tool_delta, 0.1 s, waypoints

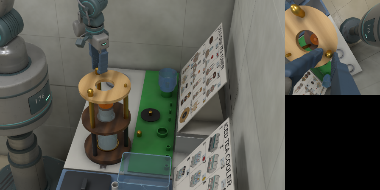R -149 871 1248, 0 100 1, -55 0 83, 29. Base. Camera 1213, 1 63 78, 100 -2 0

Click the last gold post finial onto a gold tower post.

R498499483501501500500 B501501500
